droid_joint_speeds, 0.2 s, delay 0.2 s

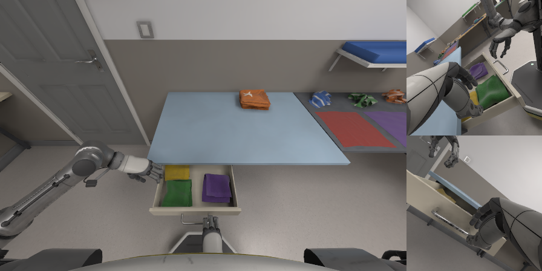R joints -4 24 -98 109 -80 -95 96, 225 -18 717, 59 0 -81, 81 0 59, 25, tips 15 30 134, 24 71 135, 6 71 136, -12 72 132. L joints 1 57 -14 140 87 -71 -38, 375 225 828, 1 -14 -99, -5 99 -14, 50, tips 13 -18 134, 25 -84 135, 6 -84 135, -12 -84 131. Torso joints 686. Base. Head 0 48. Camera 130 1 1383, 67 0 -74, 0 -100 0

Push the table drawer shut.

[-0.02, -0.24, 0.02, -0.22, 0.01, 0.01, -0.02, 0.76, 0.000, 0.000, 0.000, 0.000, 0.000, 0.000, 0.000, 0.000, 0.000, 0.000, 0.000, 0.000, -0.21, 0.12, 0.43, -0.16, 0.38, -0.08, -0.29, 0.52, 0.000, 0.000, 0.000, 0.000, 0.000, 0.000, 0.000, 0.000, 0.000, 0.000, 0.000, 0.000, 0.002, 0.000, 0.000, 0.00, 0.00, 0.00]
